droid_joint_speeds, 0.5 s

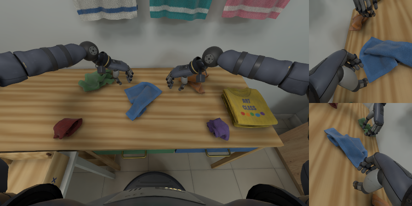R joints 84 43 -95 93 101 -45 -26, 560 -105 882, 2 2 -100, 36 93 3, 31, tips 15 24 125, 21 70 125, 4 70 125, -12 71 122, -28 73 109. L joints 90 41 -106 79 116 -43 -39, 612 161 871, -1 0 -100, -44 90 1, 32, tips 15 -23 124, 21 -70 125, 4 -70 125, -12 -71 122, -27 -73 109. Torso joints 653. Base. Head 0 54. Camera 123 0 1354, 58 0 -81, 0 -100 0

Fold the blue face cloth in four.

[-0.12, -0.37, 0.13, -0.53, 0.26, -0.23, -0.60, 0.67, 0.000, 0.000, 0.000, 0.000, 0.000, 0.000, 0.000, 0.000, 0.000, 0.000, 0.000, 0.000, 0.000, 0.000, 0.000, -0.19, -0.16, 0.22, -0.47, 0.32, -0.49, -0.96, 0.66, 0.000, 0.000, 0.000, 0.000, 0.000, 0.000, 0.000, 0.000, 0.000, 0.000, 0.000, 0.000, 0.000, 0.000, 0.000, 0.005, 0.000, 0.000, 0.000, 0.00, 0.00]
